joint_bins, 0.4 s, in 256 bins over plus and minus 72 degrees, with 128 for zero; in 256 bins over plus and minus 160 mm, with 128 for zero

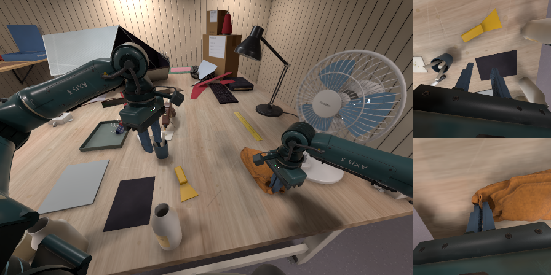R joints 82 25 -88 92 -98 87 -59, 479 -74 777, 2 2 -100, 81 58 3, 4. L joints 90 65 -67 118 -79 110 -31, 376 286 941, 0 0 -100, -100 -8 0, 36. Torso joints 260. Base. Head 20 36. Camera 111 30 1204, 76 28 -59, 34 -94 0

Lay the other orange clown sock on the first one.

135 123 132 120 135 136 125 14 128 128 128 128 128 128 128 84 128 128 128 128 128 128
